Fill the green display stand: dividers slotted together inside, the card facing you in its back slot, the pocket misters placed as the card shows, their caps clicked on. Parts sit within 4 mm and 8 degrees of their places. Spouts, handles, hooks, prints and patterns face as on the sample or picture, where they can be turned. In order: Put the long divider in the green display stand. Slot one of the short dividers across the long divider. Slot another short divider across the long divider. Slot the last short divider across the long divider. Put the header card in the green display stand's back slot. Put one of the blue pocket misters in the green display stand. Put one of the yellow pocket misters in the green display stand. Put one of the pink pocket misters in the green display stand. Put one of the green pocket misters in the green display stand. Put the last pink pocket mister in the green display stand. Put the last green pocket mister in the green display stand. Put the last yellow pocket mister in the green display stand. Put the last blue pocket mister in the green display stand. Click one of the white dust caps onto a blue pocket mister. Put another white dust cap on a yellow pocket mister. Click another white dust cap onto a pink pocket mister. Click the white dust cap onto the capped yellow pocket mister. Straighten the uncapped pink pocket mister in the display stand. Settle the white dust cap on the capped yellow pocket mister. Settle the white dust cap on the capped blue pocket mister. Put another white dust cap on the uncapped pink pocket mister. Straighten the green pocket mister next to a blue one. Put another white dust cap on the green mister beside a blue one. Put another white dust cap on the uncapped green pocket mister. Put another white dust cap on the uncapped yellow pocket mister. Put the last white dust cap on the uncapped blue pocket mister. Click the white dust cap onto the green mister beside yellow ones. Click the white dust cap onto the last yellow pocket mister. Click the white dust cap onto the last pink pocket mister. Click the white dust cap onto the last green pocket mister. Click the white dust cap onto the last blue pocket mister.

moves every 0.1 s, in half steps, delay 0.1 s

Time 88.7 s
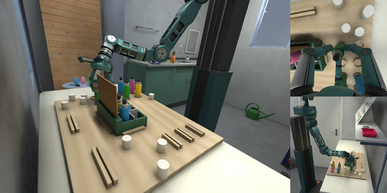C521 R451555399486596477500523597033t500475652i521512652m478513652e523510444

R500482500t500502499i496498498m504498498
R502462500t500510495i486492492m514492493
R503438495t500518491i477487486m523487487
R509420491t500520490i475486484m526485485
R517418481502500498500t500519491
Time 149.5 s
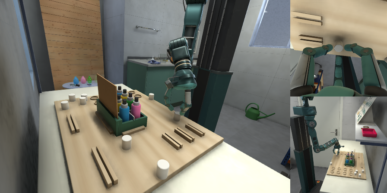C521 R540559372502600502475499597037t500473652i523513652m477513652e560521445

hold
R500508500
R500514500500502500500
R500518502
R500516502
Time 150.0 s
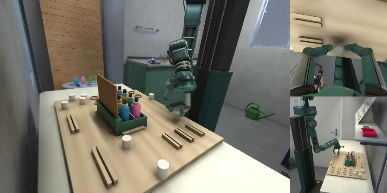C521 R540561371503600502476498597037t500473652i523513652m477513652e560521446

R500510500
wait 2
R500500500
Rt500502500i498499500m502499500
Rt500505500i496498500m504498500
R500502500
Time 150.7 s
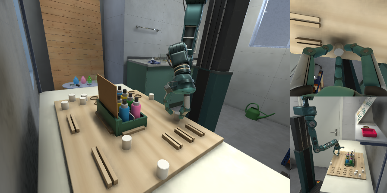C521 R540563372503600502476498597036t500474652i522513652m477513652e560521446

Rt500505500i496498500m504498500
Rt500505500i496498500m504498500
Rt500505500i496498500m504498500
R500496500t500501500i499500500m501499500
R498482500t500515492i481489489m519489488
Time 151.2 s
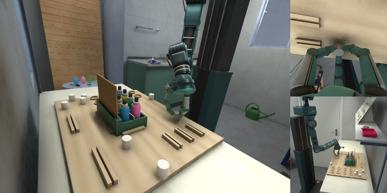C521 R540563372503600502476498597025t500480653i518511653m481511653e560521446

R493462497500502500500t500529482i465480472m536480472
R478438491500506500500t500537472i457475457m544475457
R461424484500510500500t500536473m542476459
R444428477500512500500t500535474i457475459m542476460
R430436471500512500500t500534476
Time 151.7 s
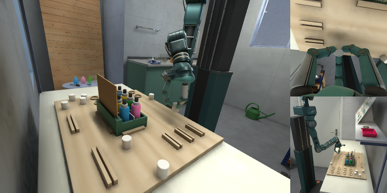C521 R536551370503600502480499598020t500483650i517510651m484509651e557520440

R422446466500514502500m542476459
R417454465500514502500
R415458465500514500500
R413460463500516500500t500531478
R411466464500514502500t500525482i455474456
